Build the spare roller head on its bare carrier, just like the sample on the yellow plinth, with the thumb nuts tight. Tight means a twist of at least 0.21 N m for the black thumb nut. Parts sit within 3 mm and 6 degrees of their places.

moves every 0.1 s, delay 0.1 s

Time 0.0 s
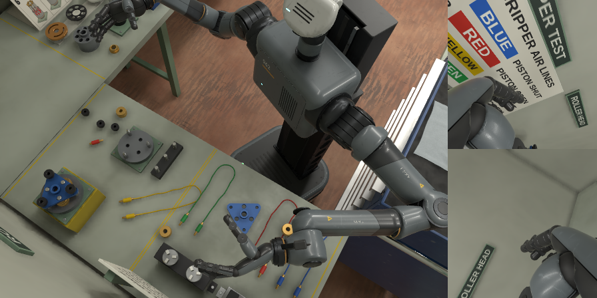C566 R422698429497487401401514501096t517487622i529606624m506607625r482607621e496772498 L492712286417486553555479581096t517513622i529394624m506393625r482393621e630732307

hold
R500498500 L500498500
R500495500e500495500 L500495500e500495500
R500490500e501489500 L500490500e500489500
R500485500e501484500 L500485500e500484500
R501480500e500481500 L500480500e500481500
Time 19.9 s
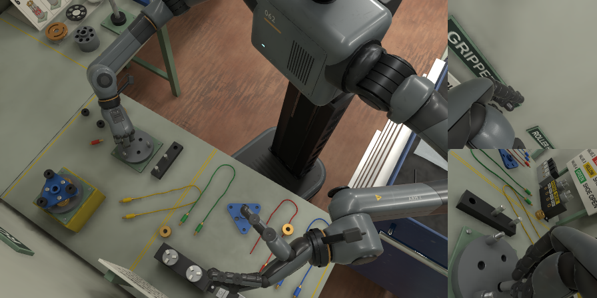C566 R416772379478597487554501416003t517537623i524555624m506557625r486543557e462712471 L501657276412486545547479586096t517513622i529394623m506393625r482393621e636677311

R500505500
R500506500
R500507500
R500506500
R500505500
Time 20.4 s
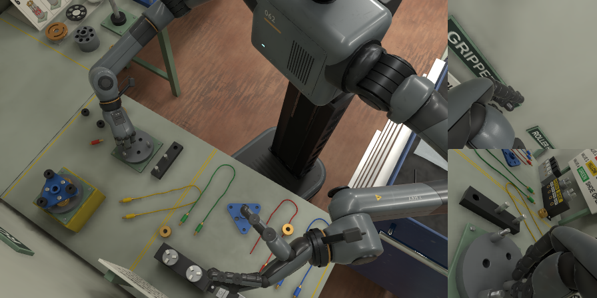C566 R416775379479597487554501416003t517537623i524555624m506558625r486543557e462713470 L501657276412486545547479586096t517513622i529394623m506393625r482393621e636677311

hold
hold
hold
R499501500t500507498i500497499m500496498
Rt500502499i500499499m500499499
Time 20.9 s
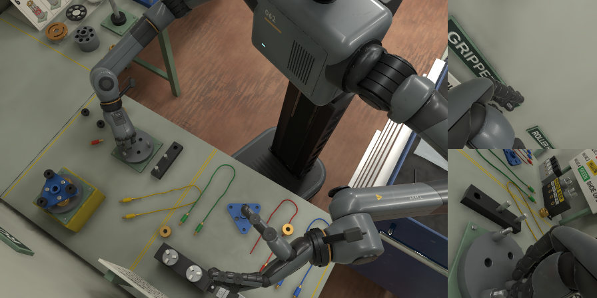C566 R416776379478597487554501416003t517537623i524555624m506557625r486543557e462713470 L501657276412486545547479586096t517513622i529394623m506393625r482393621e636677311

R500500500t500499500i500501500m500501500
Rt500499500i500501500m500501500
Rt500499500i500502500m500502500
Rt500498500i500503500m500503500
Rt500494500i501508500m500506500r500499502
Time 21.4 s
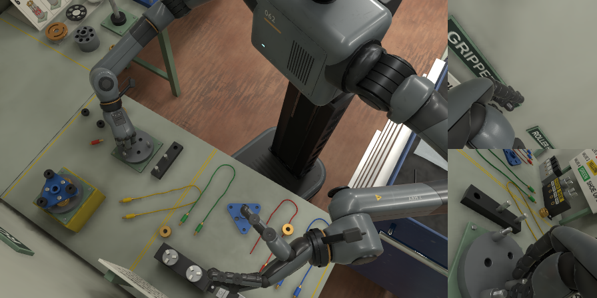C566 R416776379478597487554501416008t517534623i524557624m506560625r486543557e462713470 L501657276412486545547479586096t517513622i529394623m506393625r482393621e636677311

Rt500494500r500499505
R500500500t500496500m500503500r500499505
R500498500r500499506
R500490500r500499505
R502480500500501500500t500498500i500502500m500502500r500499504
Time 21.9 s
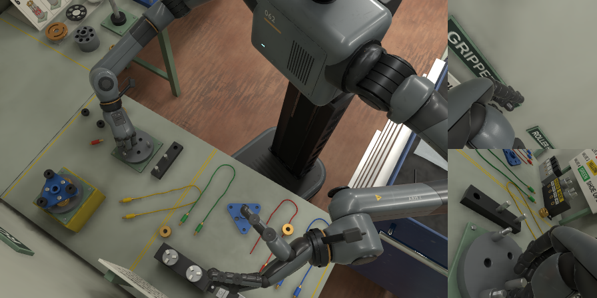C566 R416775379479597487554501416019t517529623i525564624m506565625r487541564e462713470 L501657276412486545547479586096t517513622i529394623m506393625r482393621e636677311

R511475497500505501500
R523476493499510501500e507496517
R535484489499513502500
R543492486499515503500
R546498485499515502500
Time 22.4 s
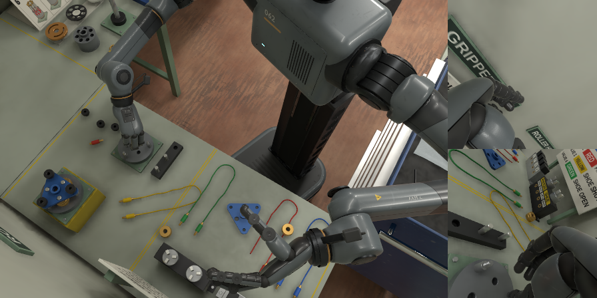C566 R427764375474596490539502408023t516527623i525566624m506567625r487540566e464710477 L501657276412486545547479586096t517513622i529394623m506393625r482393621e636677311

R546501485499515502500
R541504486499514502500
R534507488499511501500
R521511493499506500500
R509514498
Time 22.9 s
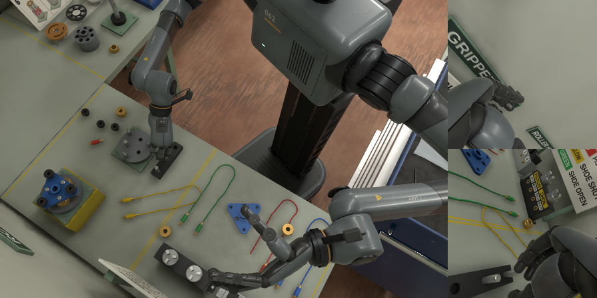C566 R449766368468595496516501401023t516527623i525566624m506567625r487540566e470714480 L501657276412486545547479586096t517513622i529394623m506393625r482393621e636677311

R503510500500500500500
R500504500
hold
hold
R500505499
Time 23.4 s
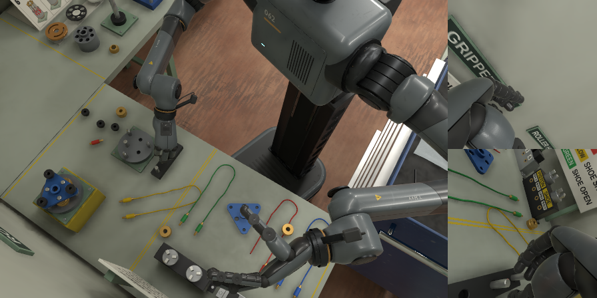C566 R450770368468595496515501401023t516527623i525566624m506567625r487540566e473716479 L501657276412486545547479586096t517513622i529394623m506393625r482393621e636677311

R500511499
R500514499
R500514499t500503500i500498500m500497500
R500513500t500505500i500496500m500495500
R500511500t500505500m500495500
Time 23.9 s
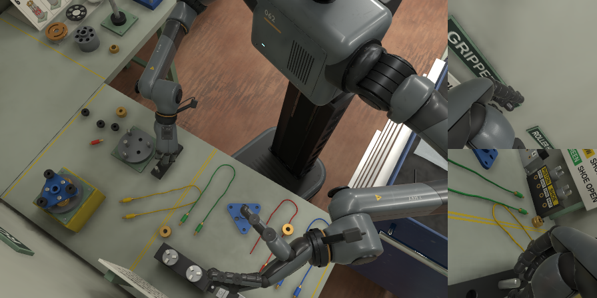C566 R450777367468595496516501401018t517530624i525564624m506564625r487540566e474718478 L501657276412486545547479586096t517513622i529394623m506393625r482393621e636677311

R500506500t500504500i500496500m500495500
Rt500504500i500496500m500495500
Rt500504500i500496500m500495500
Rt500504500i500496500m500495500
Rt500504500i500496500m500495500
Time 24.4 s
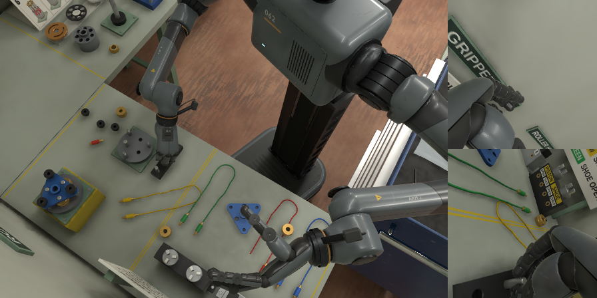C566 R450778367468595496516501401007t517535624i525559624m506557625r487540566e475719477 L501657276412486545547479586096t517513622i529394623m506393625r482393621e636677311

Rt500501500i500499500m500499500
Rt501505498i500499499m500498498
Rt501509496i500497498m500496497r500500497
Rt501511496i500496498m500495497
Ri500495499r500500497
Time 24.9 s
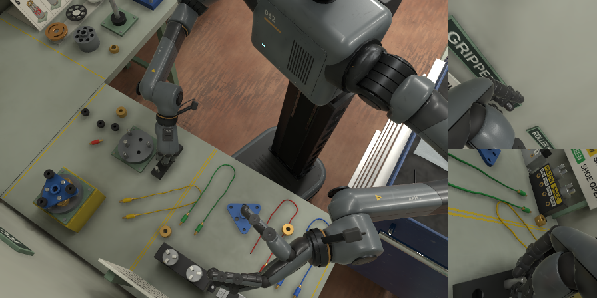C566 R450778367468595496516501401003t517537623i525558624m506556624r487540564e475719477 L501657276412486545547479586096t517513622i529394623m506393625r482393621e636677311

R500498500t501509498r500500497
R500491500r500500497
R499482500r500500497
R498471500500501500500
R496464501500502499500i500495498r500501497
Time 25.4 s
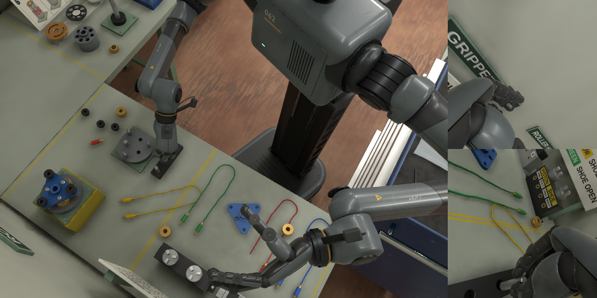C566 R450773367468595496515501401003t517537623i524558625m506555624r487540560e474718478 L501657276412486545547479586096t517513622i529394623m506393625r482393621e636677311

R483466505500503498500e487488503
R469473509500504497500e484485503
R459486511501504497500r500501499
R456500511501504498500
R464515510500504498500
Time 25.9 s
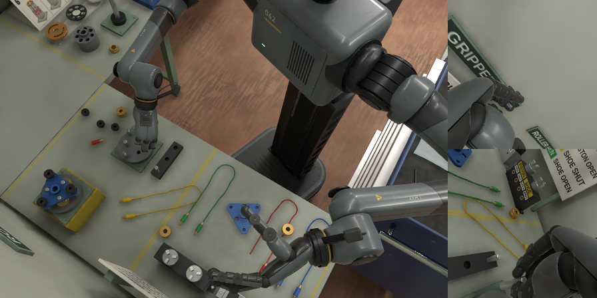C566 R435759371472596498509501400003t517537623i524558624m506555624r487542557e468712480 L501657276412486545547479586096t517513622i529394623m506393625r482393621e636677311

R476523507500503498500
R489523503500502499500
R497518501
R500511501
hold
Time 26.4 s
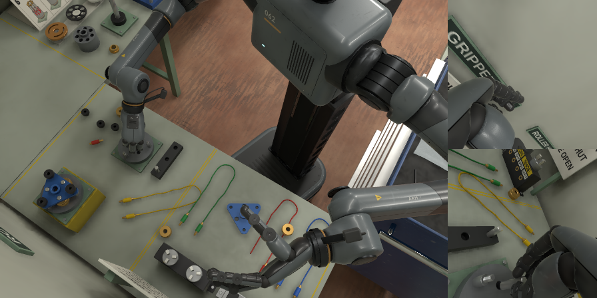C566 R426770374474597499505500400003t517537623i524558624m506555624r487542557e469714478 L501657276412486545547479586096t517513622i529394623m506393625r482393621e636677311

hold
hold
R500501497
R499503495
R499504497
R500504500
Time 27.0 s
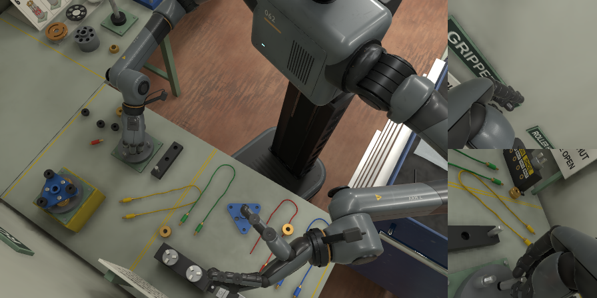C566 R426771373474597499505500400003t517537623i524558624m506555624r487542557e468715476 L501657276412486545547479586096t517513622i529394623m506393625r482393621e636677311

R500505500
R500506500
R500506500
R500507500
R500506500
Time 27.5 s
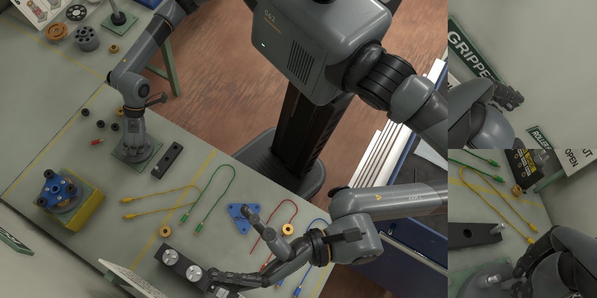C566 R426774372474597499505500400003t517537623i524558624m506555624r487542557e469716476 L501657276412486545547479586096t517513622i529394623m506393625r482393621e636677311

R501505500
hold
Rt500509497m500497499r500501499
hold
hold
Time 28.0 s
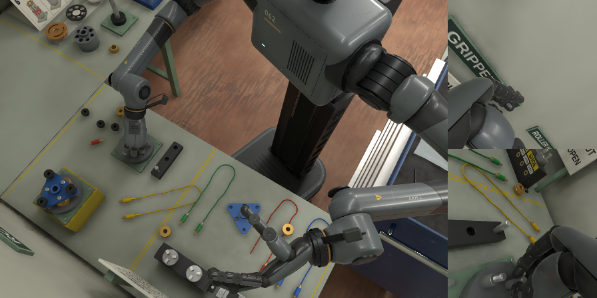C566 R426776372474597499505500400003t516537623i524558624m506556624r486543556e469716475 L501657276412486545547479586096t517513622i529394623m506393625r482393621e636677311

R500500500t500504499i500497499m500498499
Rt501500500i500500501m500499500r500499501
Rt500499500i500501500m500501500
Rt500499500i500502500m500502500
R500500500t500498500i500502500m500503500
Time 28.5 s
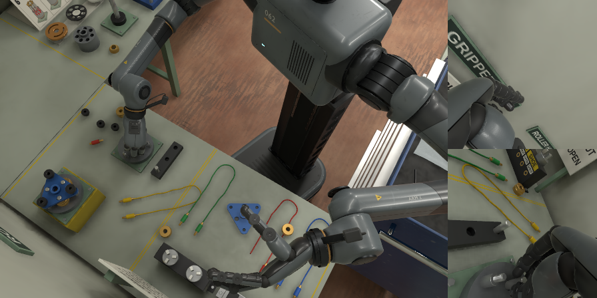C566 R426776372474597499505500400006t516536624i525559625m506557625r487542557e469716475 L501657276412486545547479586096t517513622i529394623m506393625r482393621e636677311

Rt500497500i500503500m500503500
Rt500494500i501505500m500507500r500499503
Ri500504500r500499505
Rr500499505
Rm500501500r500499506
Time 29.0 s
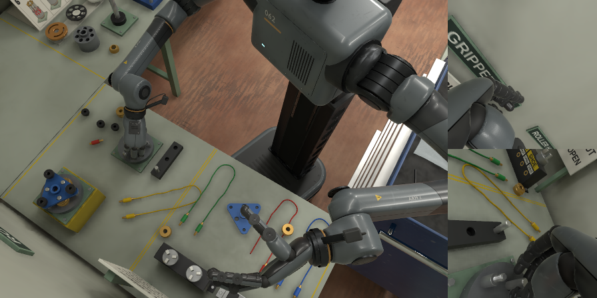C566 R426776372474597499505500400019t516530624i525565625m506565625r487541562e469716475 L501657276412486545547479586096t517513622i529394623m506393625r482393621e636677311

R500494500
R500485500r500500503
R504478497500500501500t500498500i500502500m500502500
R511474491500499502500r500500501
R519478483500499503500
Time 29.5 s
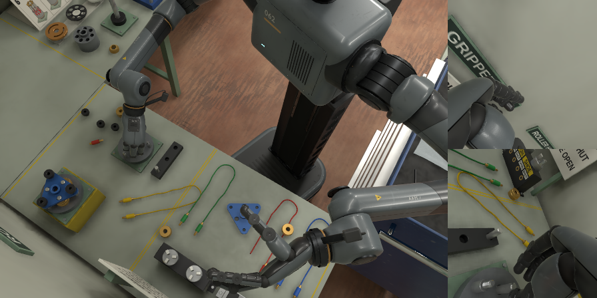C566 R428767371472596499506500400022t516528624i525566625m506566625r487540566e468715476 L501657276412486545547479586096t517513622i529394623m506393625r482393621e636677311

R528489475500499503500
R531498472500498503500
R529504474500499503500e502510483
R521509482500499502500
R510514492
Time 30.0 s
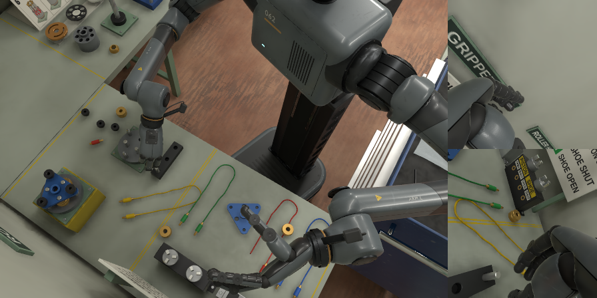C566 R442765358468595498507501400023t516527624i525567625m506567625r487540567e468718470 L501657276412486545547479586096t517513622i529394623m506393625r482393621e636677311

R503513498
hold
hold
hold
R500506500
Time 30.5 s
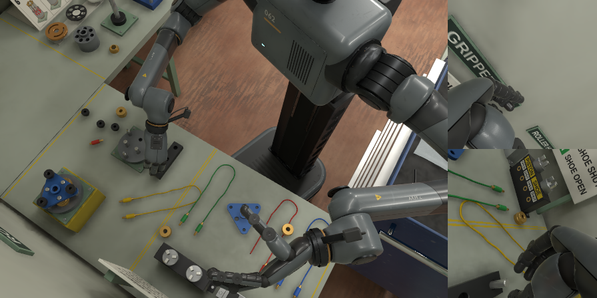C566 R443770357467595498508501400023t516527624i525567625m506567625r487540567e470720468 L501657276412486545547479586096t517513622i529394623m506393625r482393621e636677311

R500512499
R501514499
R501513500t501503500i500496500m500497500
R500513500t501506500i499494500m500495500
R500511500i499494500m500495500
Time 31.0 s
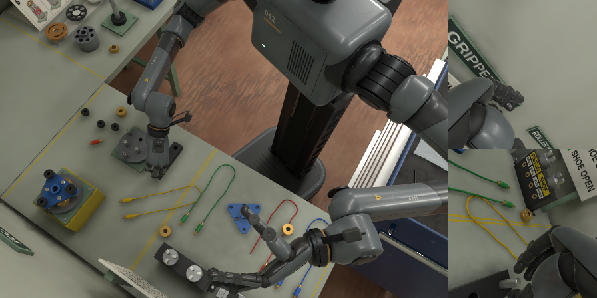C566 R443777357467595498508501400017t517530624i525563625m506564625r487540567e471722467 L501657276412486545547479586096t517513622i529394623m506393625r482393621e636677311

R500506500t500505500i499494500m500495500
R500502500t500504500i499494500m500495500
Rt500504500i499493500m500494500
Rt500505500i499493500m500494500
Rt500502499i500497499m500499499
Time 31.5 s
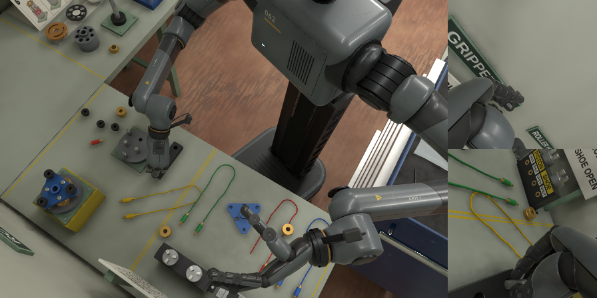C566 R443778357467595498508501400005t517535624i524555626m506557626r487540567e472722467 L501657276412486545547479586096t517513622i529394623m506393625r482393621e636677311

Rt501507498i500497498m500498498r500500499
Rt501511496i500496497m500496497r500500497
Ri500499498
Rt501508497i500499498m500497498r500500497
Rt500506498m500496498r500500497
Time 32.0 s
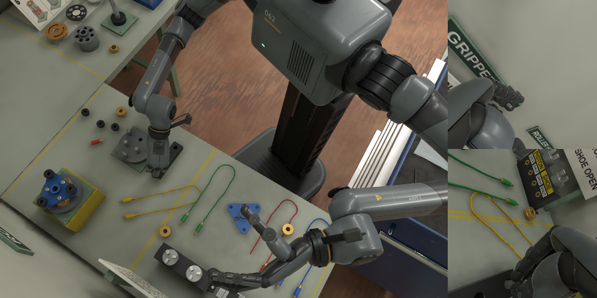C566 R443778357467595498508501400002t517537623i524553624m506558625r487540564e472722467 L501657276412486545547479586096t517513622i529394623m506393625r482393621e636677311

R500498500m500495498r500500497
R500490500r500500497
R500479501t500506498r500500497
R498467504500502500500e492492506
R494460509500504499500t500507498m500494498r500501498e491489509
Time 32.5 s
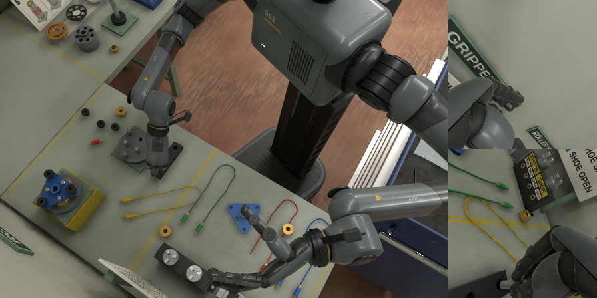C566 R443772357467595498508501400002t517537623i524553624m506558625r487540559e471722467 L501657276412486545547479586096t517513622i529394623m506393625r482393621e636677311

R487466523500506498500t500508498e495487519
R479478537500507498500t500509497i500497499m500494497r500501499e500484530
R474491545500507498500r500501499e505483535
R473502546500507497500t500509497m500493497r500501499e508484533
R477515539500507497500r500501499e510489525
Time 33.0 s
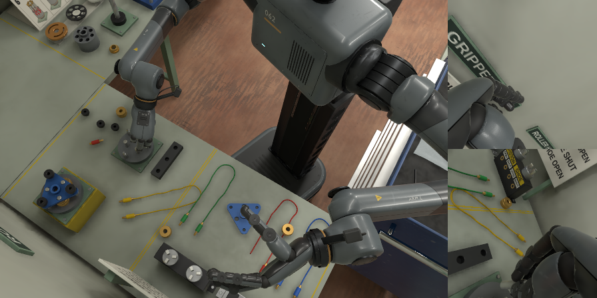C566 R432760377471596502495500400002t517537623i524553624m506558625r487542557e471712483 L501657276412486545547479586096t517513622i529394623m506393625r482393621e636677311

R482523529500506498500
R490524516
R497520505
R500512500
hold
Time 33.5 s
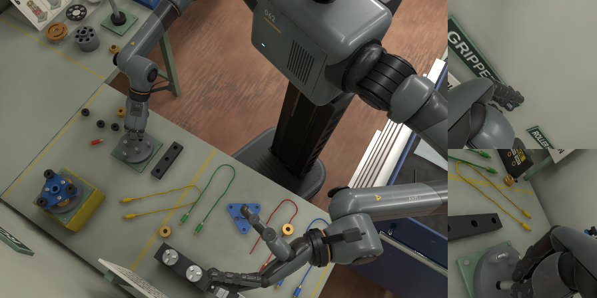C566 R427770385473596503489500401002t517537623i524553624m506558625r486542556e475712487 L501657276412486545547479586096t517513622i529394623m506393625r482393621e636677311

hold
R501499500500501500500
hold
R500500500
R500500500501500501500
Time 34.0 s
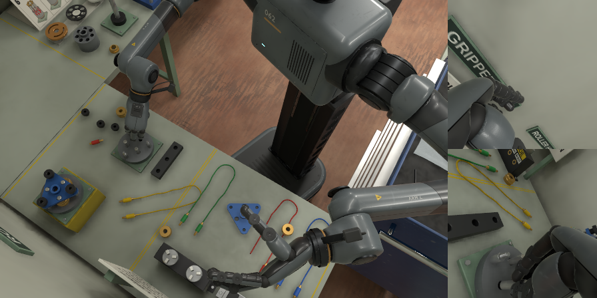C566 R428770385473596503489500401002t517537623i524553624m506558625r486542556e475712487 L501657276412486545547479586096t517513622i529394623m506393625r482393621e636677311

R501501499502500503500
R501502497503500504500
R501503496504500505500
R501502496504500505500
R500503498503500503500
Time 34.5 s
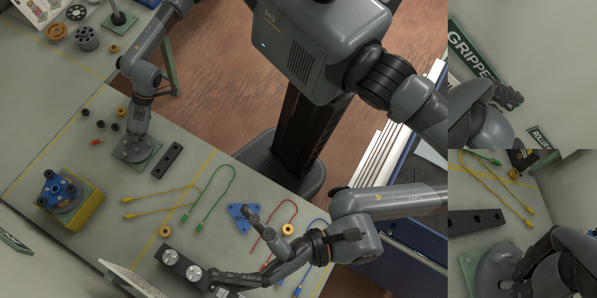C566 R428771384467594508488505401002t517537623i524553624m506558625r486542556e475713485 L501657276412486545547479586096t517513622i529394623m506393625r482393621e636677311

R500504499
R500505500
R500505500
R500506500
R500507500
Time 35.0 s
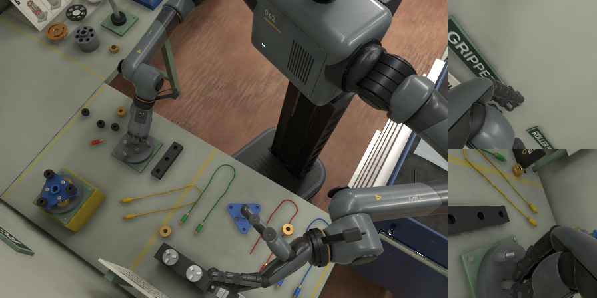C566 R427774383465593510488506401002t517537623i524553624m506558625r486542556e475715484 L501657276412486545547479586096t517513622i529394623m506393625r482393621e636677311

R500507500i500498500m500492496
R500505500
hold
R500502501
hold
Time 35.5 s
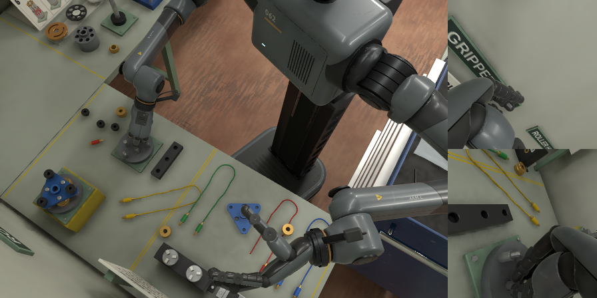C566 R428776383465593510488506401001t517537623i524552624m506557624r486542556e476716483 L501657276412486545547479586096t517513622i529394623m506393625r482393621e636677311

hold
Rt500507498i500499500m500494498
R499500501t500502499i500499500m500498499
Rt500499500i500501500m500501500
Rt500499500i500502500m500501500
Rt500499500i500503500m500502500
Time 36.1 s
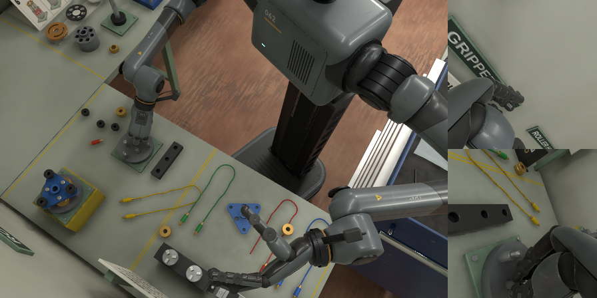C566 R428776383465593510488506401004t517535623i524553625m506559625r486542556e476715484 L501657276412486545547479586096t517513622i529394623m506393625r482393621e636677311

Rt500498500i500503500m500502500
Rt500494500i501508500m500506500r500499502
Rt500494500i501512500r500499505
Rt500496500i501508500m500503500r500499505
Rr500499506
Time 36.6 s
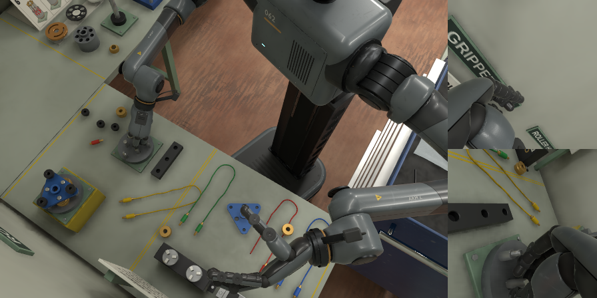C566 R427776384465593510488506401019t517529623i525564624m506565625r487541561e476715484 L501657276412486545547479586096t517513622i529394623m506393625r482393621e636677311

R500499500r500499505
R501489500r500499504e496495503
R501477500e494492505
R500468500r500500501e493490505
R500465500e492490505
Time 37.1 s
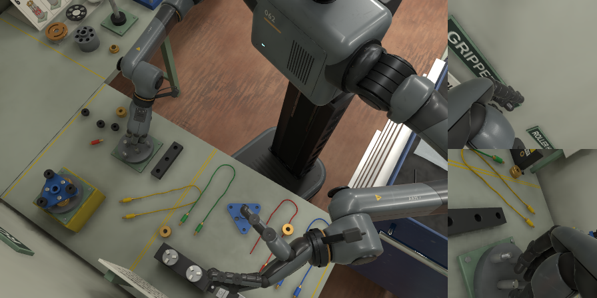C566 R428767384465593510488506401020t517529623i525565624m506565625r487540566e473712485 L501657276412486545547479586096t517513622i529394623m506393625r482393621e636677311

R500476499
R500492500500500500500
R500499500
hold
hold
Rt500497501i501505501m500497498
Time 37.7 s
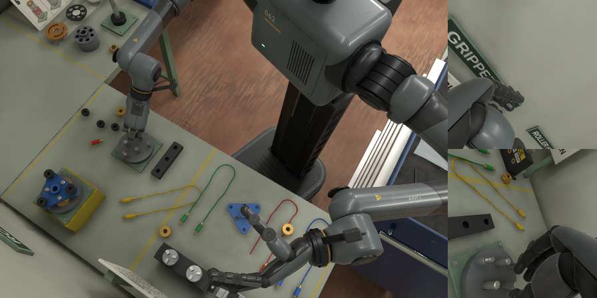C566 R428761383465593510488506401020t517529623i525565624m506565625r487540566e472711486 L501657276412486545547479586096t517513622i529394623m506393625r482393621e636677311

Rt500485502i502518503m500486487
Rt500470501i503531501m500482471
Rt500467499i503531498m500484461
Rt500473496i502522496m500493470
Rm500500483
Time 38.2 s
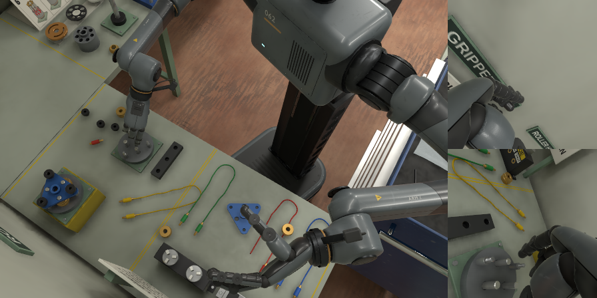C566 R428761383465593510488506401059t517496624i528599625m506544588r487540566e472711486 L501657276412486545547479586096t517513622i529394623m506393625r482393621e636677311

Rm500500492
Ri500501500
Rm500499498
Rm500500499
R496500505t500512502i499489502
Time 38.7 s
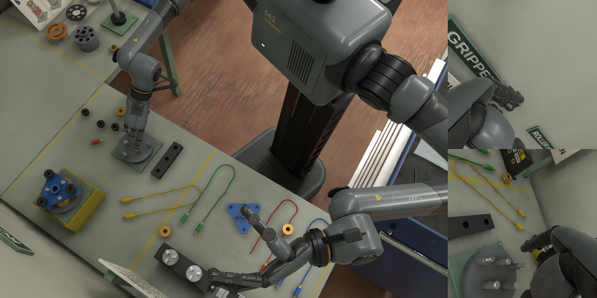C566 R428761383465593510488506401071t517487622i529606624m506544575r487540566e472711486 L501657276412486545547479586096t517513622i529394623m506393625r482393621e636677311

R488501515t500518502i499488501
R481502527498500501500t500517501i499489500
R474503536495501504500t500512500i499490499
R470505542493502506500t500507500i499488500e515480529
R470507545492502506500t500506500i500497500
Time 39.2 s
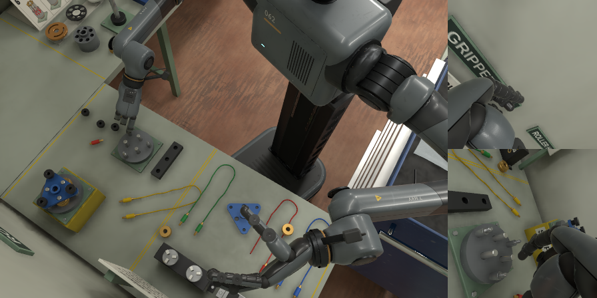C566 R416763398461592504487499401040t517508623i527586625m506544575r487540566e477704496 L501657276412486545547479586096t517513622i529394623m506393625r482393621e636677311

R471513541492501506500t500510500i500497501m500500499
R475522534492501505500t500501500i500497500m500500499
R482526524495502504500t500501500i500495500m500500501
R491526512498502503500i500496500m500500501
R498519503i500498500
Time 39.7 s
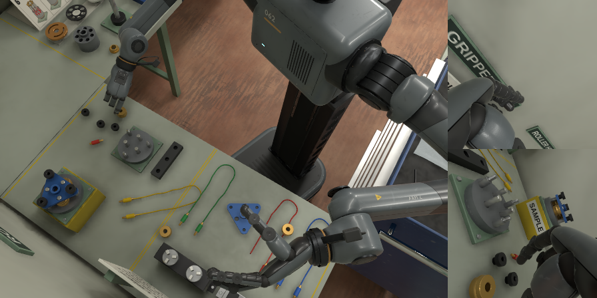C566 R405773414454589496485487402032t517514624i527580625m506544575r487540566e484704501 L501657276412486545547479586096t517513622i529394623m506393625r482393621e636677311

R500509500t500506500i499494500m500500498r500500499
Rt500499500i500499500m500500499r500500501
Rt500504500i499495500m500500499r500500499
Rt500498500i500501500m500500501r500500501
R500503500
R500508498
